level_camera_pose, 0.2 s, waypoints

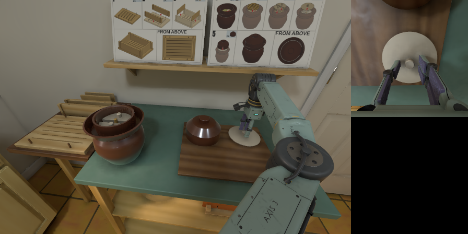R 341 462 553, 0 100 0, 14 0 99, 44. Base. Camera 515, 0 57 82, 100 0 0
R585615388500600500514500599044 B500500500

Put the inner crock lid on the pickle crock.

R585617388500600500514500599004
